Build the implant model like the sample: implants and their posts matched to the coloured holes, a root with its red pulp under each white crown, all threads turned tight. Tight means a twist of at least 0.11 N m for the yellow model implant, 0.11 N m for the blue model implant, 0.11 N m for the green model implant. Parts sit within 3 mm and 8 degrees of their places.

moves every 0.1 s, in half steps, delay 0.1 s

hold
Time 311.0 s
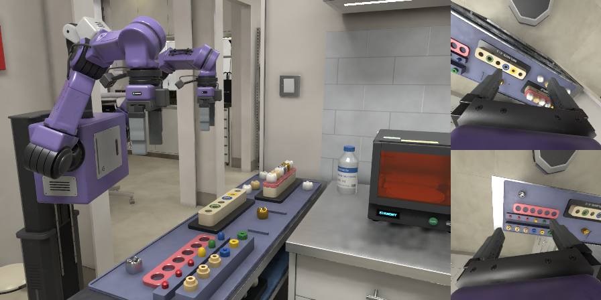C512 R460538443500600500512500599094e409489510 L485544552500600500512500599094e434494618

Re493496494
Re481488485
Re472484479
hold
hold
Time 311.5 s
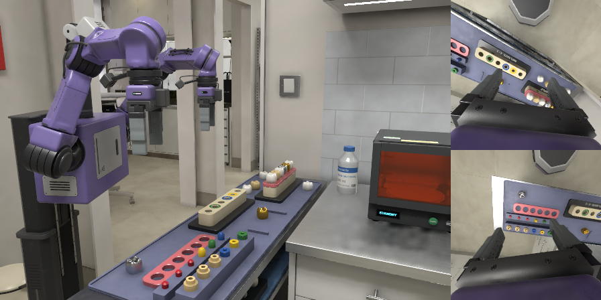C512 R460538443500600500512500599094e407488508 L485544552500600500512500599094e434493618

hold
hold
B502500499
B512500492
B527500481
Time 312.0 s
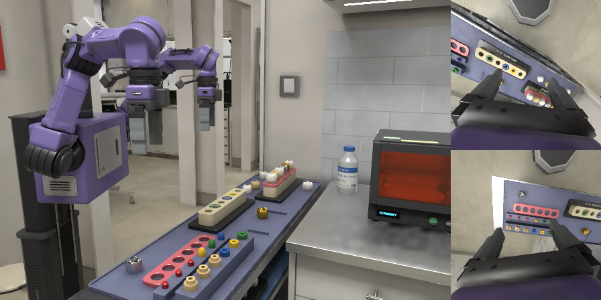C512 R460538442500600500512500599094e407487507 L486544552500600500512500599094e436493618

B542499470
R514506495 B551498463
R510506494 L512506495 B554498462
B550498466
B540499474
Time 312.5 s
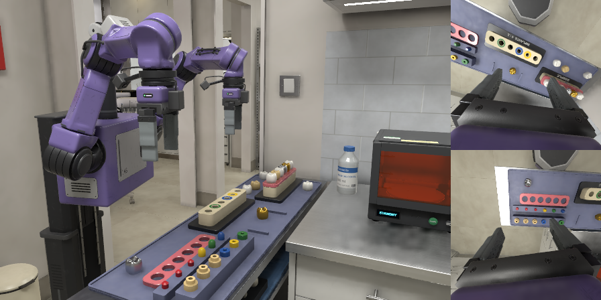C512 R470539428500600500523500597094e421487500 L509545534500600500523500597094e461493608

B524499484
R492496506
hold
hold
L498498501
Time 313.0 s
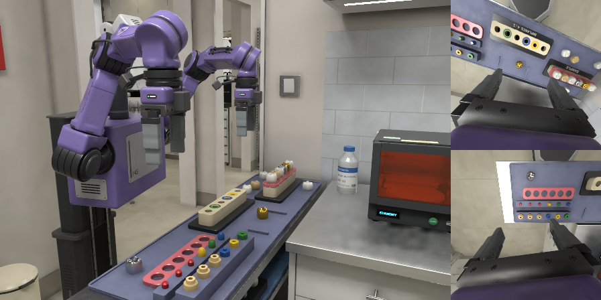C512 R471538424500600500527500596094e429487496 L514544528500600500527500596094e474493601

hold
R507502498
hold
hold
hold
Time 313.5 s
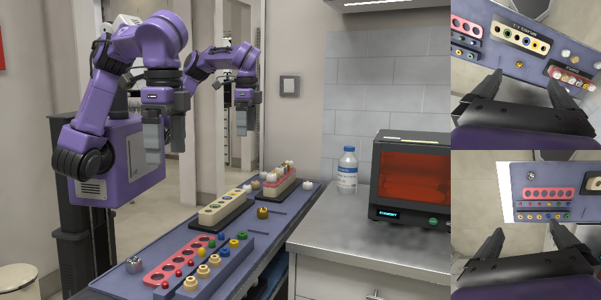C512 R472538424500600500527500596094e429487496 L515544527500600500527500596094e474493601

hold
hold
hold
hold
R498490501e500492500 L498492501e500492500
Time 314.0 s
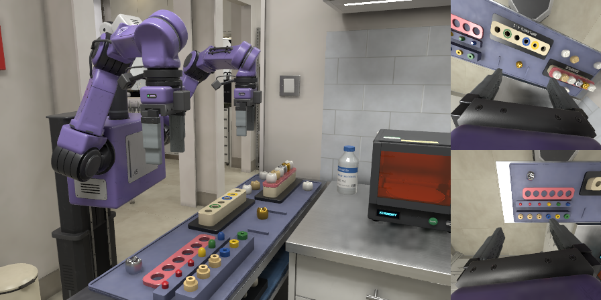C512 R472538424500600500527500596094e429487496 L515544527500600500527500596094e474493601

R500476500e500476500 L500476500e500476500
R500460500e500460500 L500460500e500460500
R500454500e500452500 L500454500e500452500
R500462500e500460500 L498460500e500460500
R500476500e500476500 Le500476500
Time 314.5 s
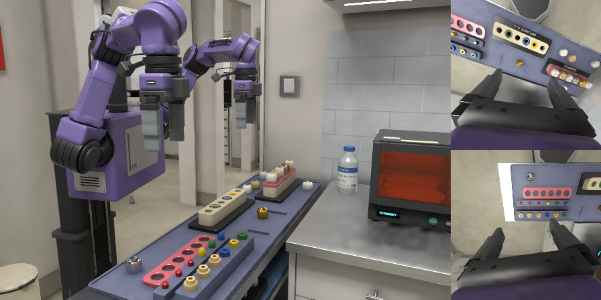C512 R472531424500600500527500596094e429480496 L515537527500600500527500596094e474486601

hold
R500498500
L502500500
hold
hold
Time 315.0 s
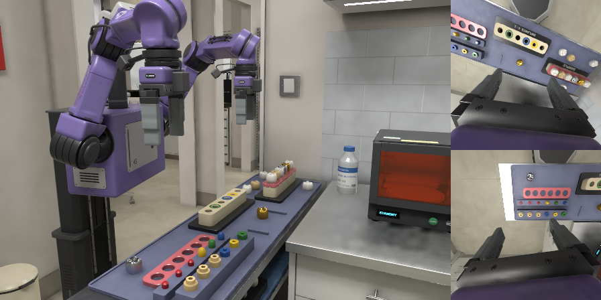C512 R472530424500600500527500596094e429479496 L515536527500600500527500596094e474485601

R508520508500490500460 L501506515500510500461
R517542513500478500460 L503514530500522500500
R530566522500468500460 L507524545500534500500
R535578525500460500478 L509530556500540500500
R538586530500456500500e524512512 L508532560500544500500
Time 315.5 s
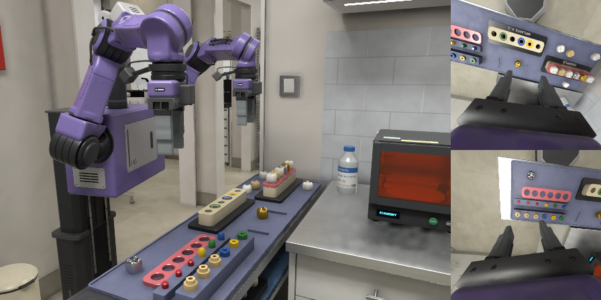C512 R476539426500600500511500599037e431480497 L516539534500600500543500590055e476486608

R536590528500456500500 L507534562500546500500
R536590528500456500500 L508534560500546500500
R537590526500456500500 L508534560500546500500e522530567
R538590528500456500500e515506487 L508532560500546500500e523534565
R538590528500456500500e513504481 L510532560500546500500
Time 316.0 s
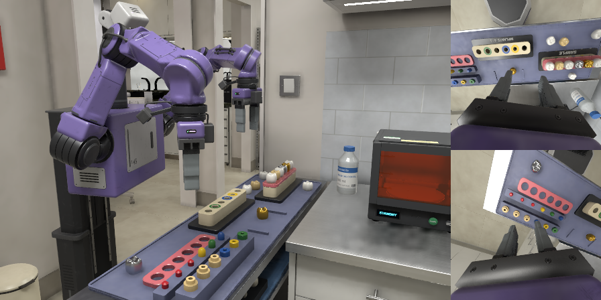C512 R485559432499600500478499598037e436482497 L517546547500600499571500570055e481491623

R538588528499454498500e517506480 L509534562502546500500
R536588528499454498500e525514483 L507532562502546500500
R536588528500454498500e531518485 L507534562502546500500
R536590528500456500500 L508532560500546500500
R539588526500462500500 L508534560500546500500
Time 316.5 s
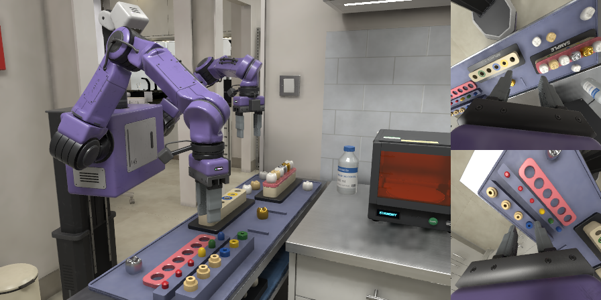C512 R492577438500600500449500586037e440484494 L519553559500600500590500544055e483498634

R537586526500468500500e535524474 L508532560500544500500
R530570522500480498500e524518471 L508534560500544500500
R521552515e516512477 L508534560502546500500
R513528507499496498500 L507532562502546500500
L507532562502546500500
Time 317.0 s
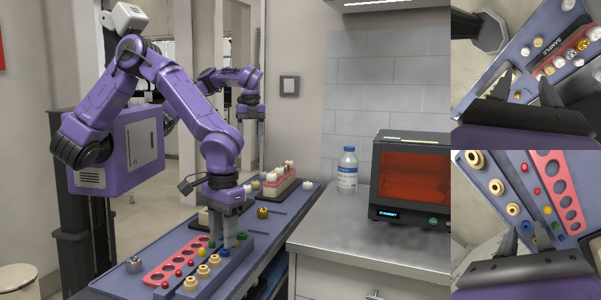C512 R499593442500600500434500575037e447489488 L521561573500600500600500508055e484510648

L507532562500546500500
R500498502500500500500 L507534562500546500500
L507534562500544500500
L508534560500544500500
L507538555500542498500
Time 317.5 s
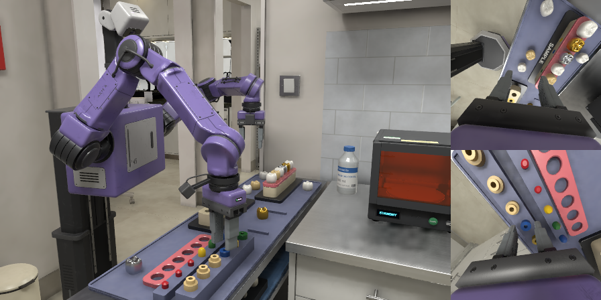C512 R499593443500600500434500575037e447489488 L523568585500600499597500477055e481518657

L506544549502538499500
L504546534502528500500
L503542519
L502528509500506500500e500522506
hold
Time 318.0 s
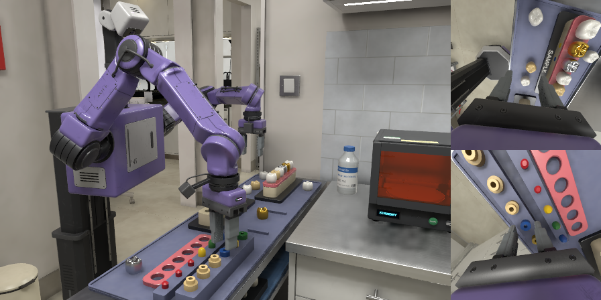C512 R499593443500600500434500575037e447489488 L524577594499600500590500456055e478527663

L500504500
R500500500
hold
R500502500
R500514500
R502528500
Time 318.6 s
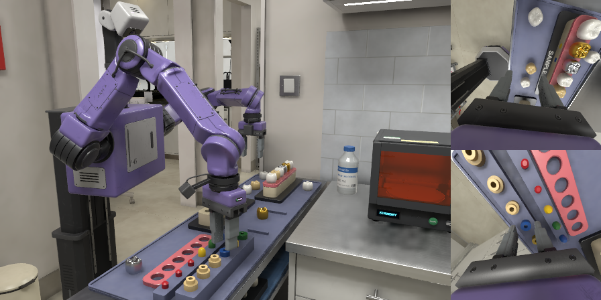C512 R499593443500600500434500575037e447489488 L524578594500600500590500456055e478528664

R502532500
R502526500
R500516500
hold
hold
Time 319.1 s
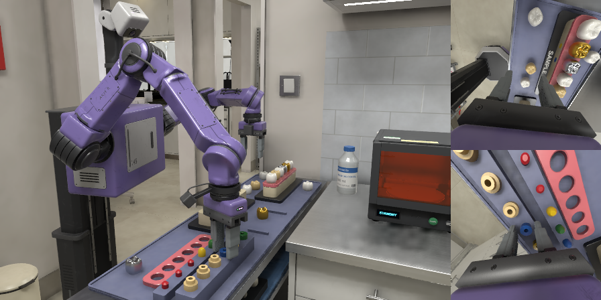C512 R499599443500600500434500575037e450492486 L524578594500600500590500456055e478528664

hold
R500500498500500500464
hold
hold
hold
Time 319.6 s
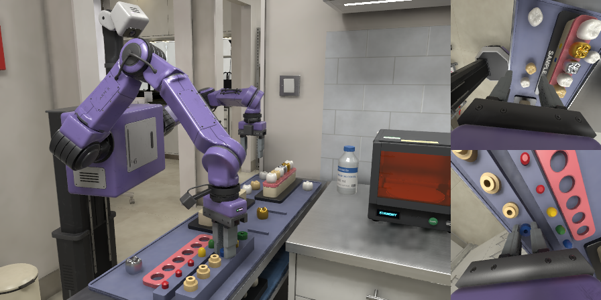C512 R499599443500600500434500575023e450492486 L524578594500600500590500456055e478528664

R500492500
R500476500
R500458500
R498444500
R498440518500494500500
R499440547500480500500
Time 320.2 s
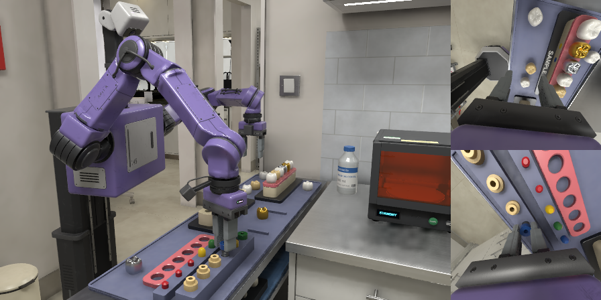C512 R499593443500600500434500575023e447489487 L524578594500600500590500456055e478528664

R501452579500468500500e455470530
R500468599500458500500e456472528 L500500502
R500484607502454500500e457474514
R500496609502452500500e463480509
R502500610502452500500e467482498
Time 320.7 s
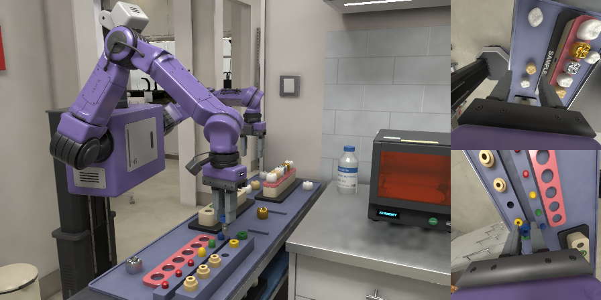C512 R500584461500600499416501555023e436482494 L524578594500600500590500456055e478528664

R501500612502452500500e472486503
R501498612500452500500e477488501
R501498614500452500500e484492500
R501500614500452500500e490494491
R499500611502452500500e496498491
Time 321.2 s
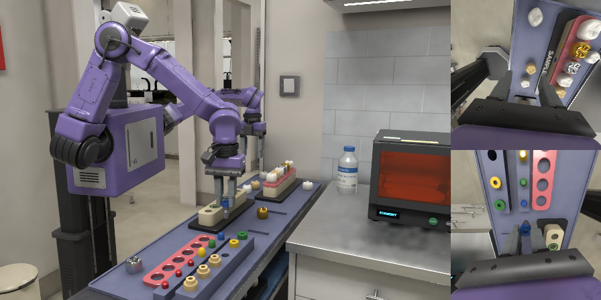C512 R500583482500600499403500525023e432480495 L524578594500600500590500456055e478528664

R500500609502452500500e503502488
R502498610502454500500e509504490
R501498612502454500500e515506498
R501500612502452500500e521510497
R500500607500454500500e524512502
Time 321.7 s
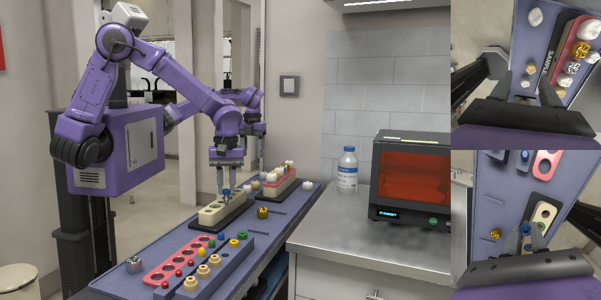C512 R500583507500600500401500490023e433480493 L524578594500600500590500456055e478528664

R500500601500456500500e530516497
R500504584500464500500e530516497
R500512560502474500500e527516500
R500514535502486499500
R500510516
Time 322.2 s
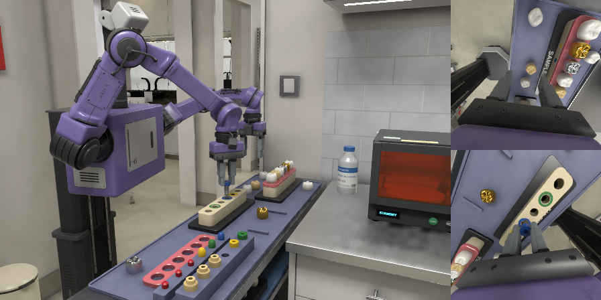C512 R500584527500600499408499460023e439483493 L524578594500600500590500456055e478528664

R499504506500498500500
hold
hold
hold
R500504498
R500510500
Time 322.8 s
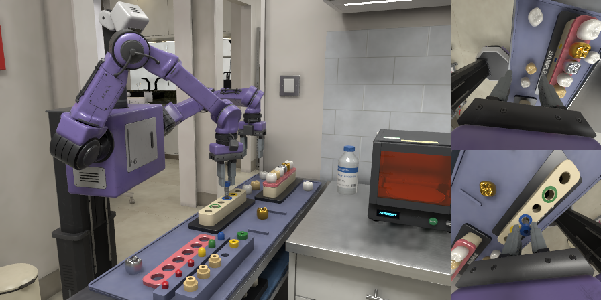C512 R500585529500600500409500458023e440484494 L524578594500600500590500456055e478528664

R500520500
R500530500
R500530500
R500524498
R500514500
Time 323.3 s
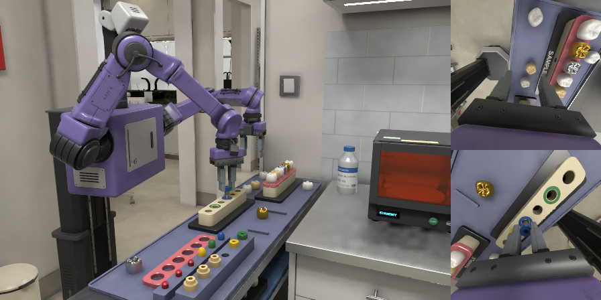C512 R500590529500600500409499458023e442486495 L524578594500600500590500456055e478528664

hold
hold
hold
R500502500500546500500e500500498
R500502500500590498500e503502495
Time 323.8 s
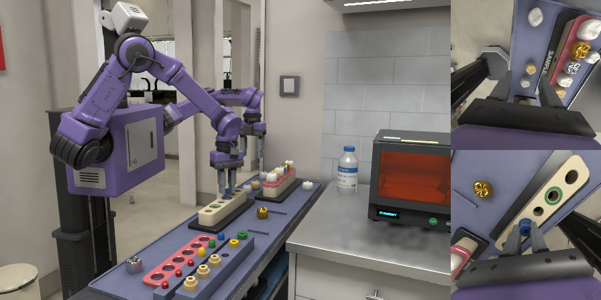C512 R500591529500600500409500459023e442486496 L524578594500600500590500456055e478528664

R500502500500626498500e501502496
R500502500500634500500e500500500
R500502500502638500500e502500500
R500502500502638500500e502500500
R500502500500638500500e500500502
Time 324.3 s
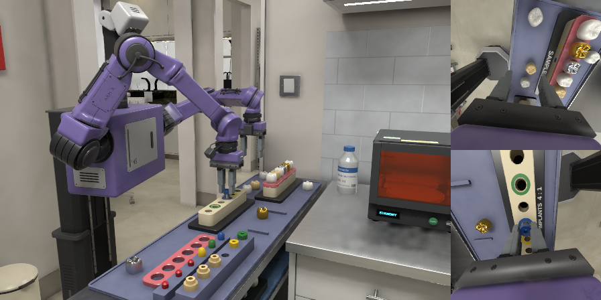C512 R501592529500600500412500547023e443486495 L524578594500600500590500456055e478528664

R500502500500636500500e500502500
R500502500500636500500e500502498
R500502500500636500500e502500500
R500502500500638500500e502500499
R500502500500638500500e502500499
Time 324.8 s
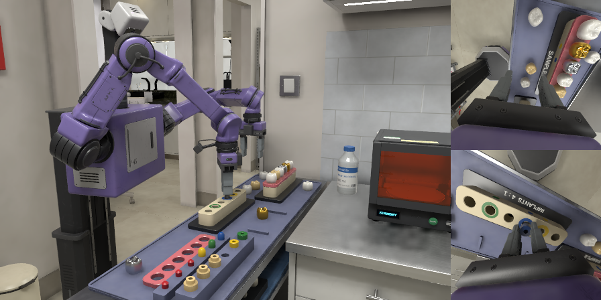C512 R501592529500600500505500600023e443486495 L524578594500600500590500456055e478528664

R500502500500638500500e500500500
R500502500500638500500e500502500
R500504500500636500500e500500502
R500504500500636500500e500500502
R500504500500636500500e499500506
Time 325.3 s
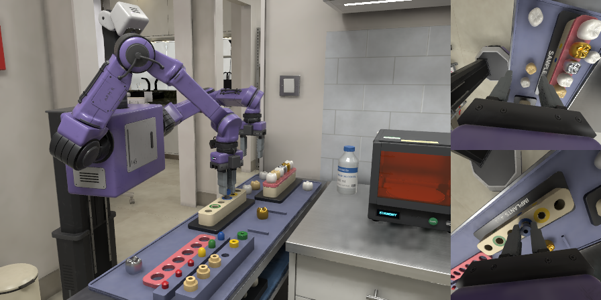C512 R501592529500600500583500556023e443486495 L524578594500600500590500456055e478529664

R500504500500638500500e492498525
R500504500500638500500
R500504500500630500500
R500502500500592500500
hold
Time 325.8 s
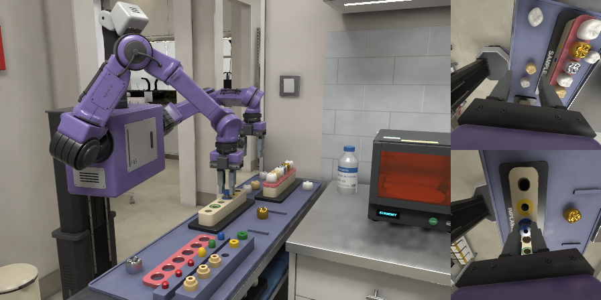C512 R500592529500600500592500461023e440485502 L524578594500600500590500456055e478528664

R500502500
hold
hold
hold
R500500500500500500500
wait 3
R500502500500456500510e518502461
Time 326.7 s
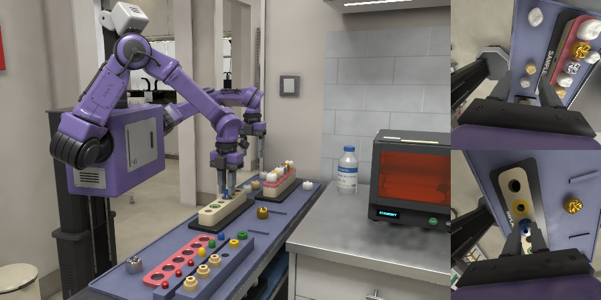C512 R500592529500600500586500449023e439485505 L524578594500600500590500456055e478528664

R500502500500410500508
R500502500500376500500e534510422
R500500498500368500500
R500500500500366500500
R500500502500368500500e529524431
